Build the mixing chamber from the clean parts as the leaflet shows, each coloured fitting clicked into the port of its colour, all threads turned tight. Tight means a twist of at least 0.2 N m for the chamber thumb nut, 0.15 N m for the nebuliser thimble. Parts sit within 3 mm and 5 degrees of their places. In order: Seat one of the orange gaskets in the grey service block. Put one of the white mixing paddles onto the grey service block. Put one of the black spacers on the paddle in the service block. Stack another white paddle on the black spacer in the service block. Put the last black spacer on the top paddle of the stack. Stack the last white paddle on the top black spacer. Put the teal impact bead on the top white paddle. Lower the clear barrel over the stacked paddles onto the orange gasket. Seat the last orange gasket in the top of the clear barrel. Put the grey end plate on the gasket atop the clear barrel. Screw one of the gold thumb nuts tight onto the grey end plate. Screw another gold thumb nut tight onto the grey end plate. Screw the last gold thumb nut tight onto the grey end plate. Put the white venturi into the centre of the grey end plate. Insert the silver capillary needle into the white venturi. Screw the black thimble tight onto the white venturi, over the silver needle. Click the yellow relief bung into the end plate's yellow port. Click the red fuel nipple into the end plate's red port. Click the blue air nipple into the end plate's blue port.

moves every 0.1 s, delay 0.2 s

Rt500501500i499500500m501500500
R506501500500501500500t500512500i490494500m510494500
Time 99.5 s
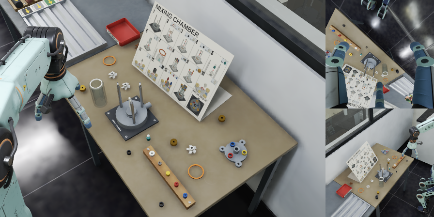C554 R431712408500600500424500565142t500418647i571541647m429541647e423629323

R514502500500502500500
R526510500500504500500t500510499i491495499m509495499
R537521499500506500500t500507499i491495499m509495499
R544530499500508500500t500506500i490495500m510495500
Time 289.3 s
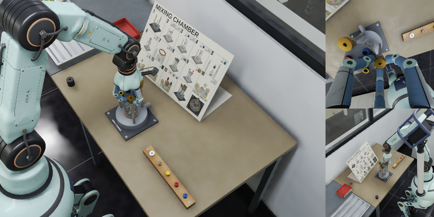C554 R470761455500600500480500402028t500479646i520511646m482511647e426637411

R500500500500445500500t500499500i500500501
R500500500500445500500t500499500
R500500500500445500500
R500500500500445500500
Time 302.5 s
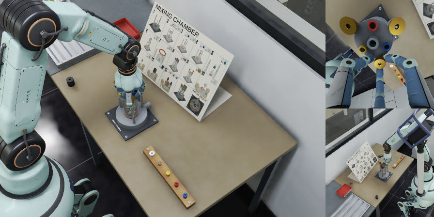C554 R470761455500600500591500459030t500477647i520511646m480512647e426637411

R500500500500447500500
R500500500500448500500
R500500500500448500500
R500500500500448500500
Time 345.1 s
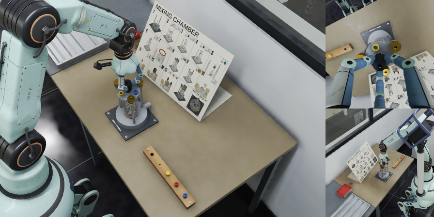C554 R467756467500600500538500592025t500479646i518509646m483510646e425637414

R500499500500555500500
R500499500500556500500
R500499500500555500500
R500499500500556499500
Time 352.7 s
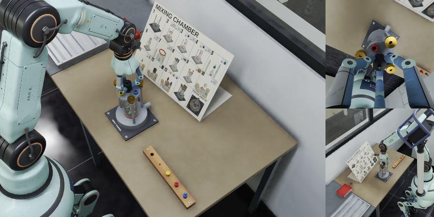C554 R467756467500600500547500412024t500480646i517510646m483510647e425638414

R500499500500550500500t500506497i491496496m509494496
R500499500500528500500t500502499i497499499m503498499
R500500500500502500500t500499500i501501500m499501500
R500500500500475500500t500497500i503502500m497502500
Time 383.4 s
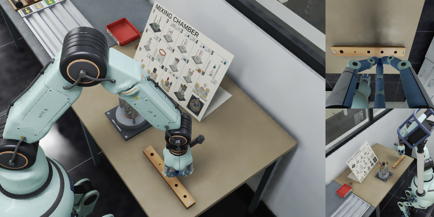C554 R508780396500600500510500400010t500488646i511506647m488507646e455650397

R474470553500498501500
R474471553501498501500
R474473553501498501500
R474474553501498501500
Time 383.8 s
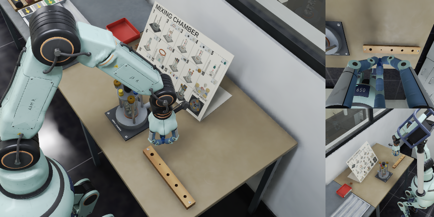C554 R497766419501600499512499401010t500488646i511506647m488507646e440641404

R474474554
R474476555501499501500
R474479555501498501500
R475483552
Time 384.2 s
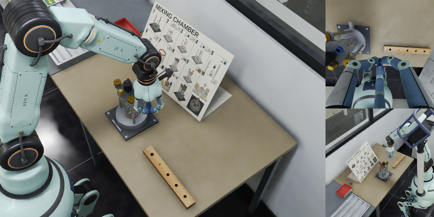C554 R485754443501600499514499401010t500488646i511506647m488507646e428637407

R480492541500499501500
R486501528
R494503514
hold
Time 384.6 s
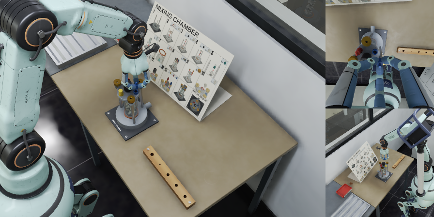C554 R475749462500600499516499401010t500488646i511506647m488507646e425636411

R500500500501500500500
hold
R500501500
R501508500
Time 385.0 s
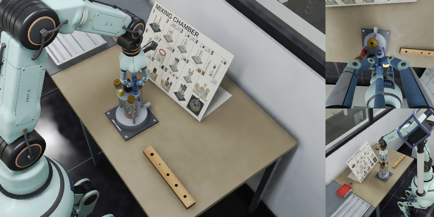C554 R474749464500600500516500401010t500488646i511506647m488507646e425637412

R501516500
R500518501
R500515500
R500512500
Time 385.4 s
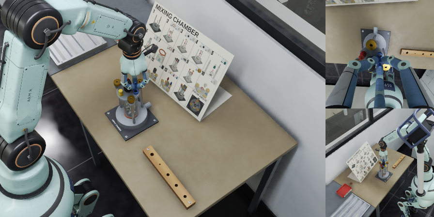C554 R474754464500600500516500401010t500488646i511506647m488507646e427638413

R500509500
R500505500
Ri488495494m510493495
R500500500
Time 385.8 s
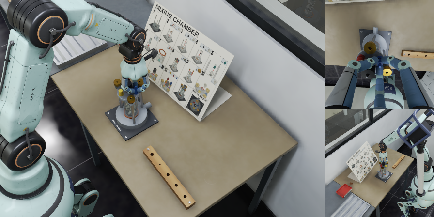C554 R474759465500600500516500401010t500488646i511506647m488507646e429639416

hold
R500501500t500511494i486492491m514492492
R500504500t500517491i479488485m522488486
R500507500t500520488i475485481m526486482
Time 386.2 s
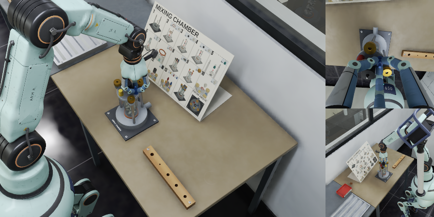C554 R474759465500600500516500401010t500488646i510507647m487507647e429640416

R500510500m526486482
R500512500
R500512500500500500500m526486482
hold
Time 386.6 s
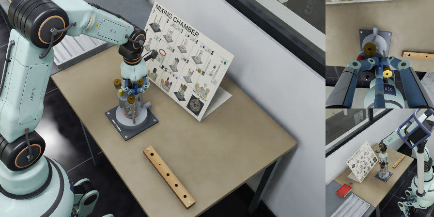C554 R474760465500600500516500401008t500489645i510506645m488506646e430640416

hold
R500507500
R500503500
R500499500
R500497500
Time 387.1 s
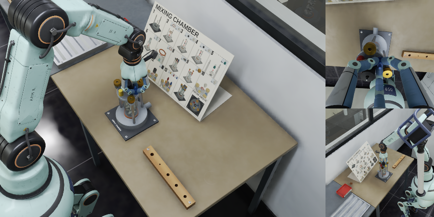C554 R474760465501600500516500401008t500489645i510506645m488506646e430640416

R500497500
hold
R500497500
hold
Rt500515492i481488487m520489487
Rt500505497i493496496m507496496
Rt500499500i501500500m499500500
Rt500497500i503502500m497502500
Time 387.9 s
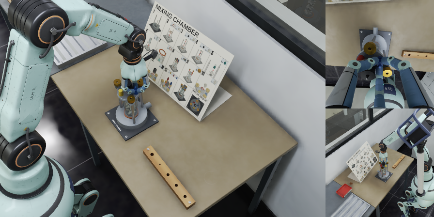C554 R474759465500600500516500401009t500489646i510506646m487506646e429640416

Rt500496500i504502500m497502500
hold
Rt500497500
Rt500498500i502501500
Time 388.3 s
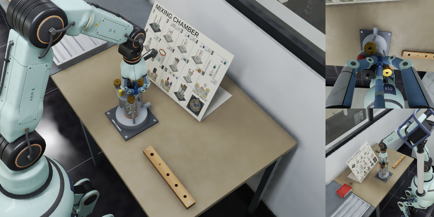C554 R474759465500600500516500401017t500485646i513508646m484508646e429639416

R500499500t500498500m500501500
R500492500
R500483500i501500500
R500475499t500499500
R498470497t500493500i506503500m495503500
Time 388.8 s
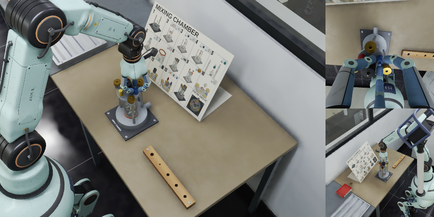C554 R474756465500600500516500401021t500482646i516510646m484509647e428639415

R489468489t500485500i513507500m488507500
R480467480
R472473471t500492500
R467482466i503502500
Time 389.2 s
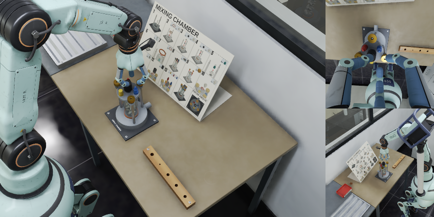C554 R471743461501600500516500401039t500472646i523513646m477513647e422635408

R465489465
R467494466
R473498472
R480499479
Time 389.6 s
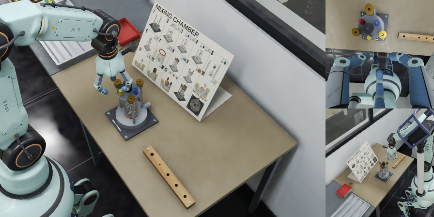C554 R457735447501600501516501401050t500467646i528516646m472516647e407629393

R490500489
R497501497
hold
hold
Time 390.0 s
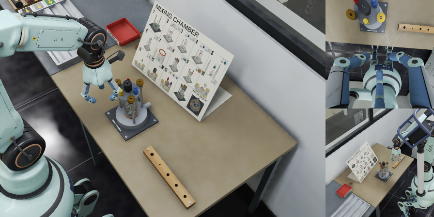C554 R450735439501600500516500401050t500467646i528516646m472516647e398629384

hold
hold
hold
hold
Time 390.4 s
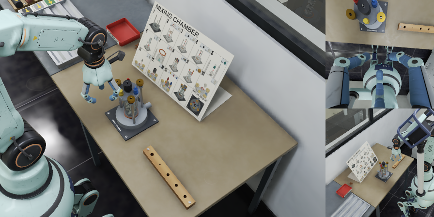C554 R450735439500600500516500401050t500467646i528516646m472516647e398629384

hold
hold
hold
hold
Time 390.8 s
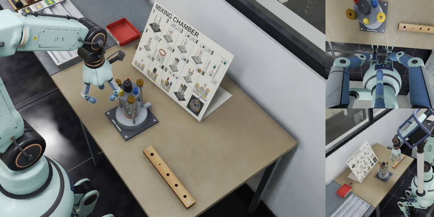C554 R450735439500600500516500401050t500467646i528516646m472516647e398629384

done
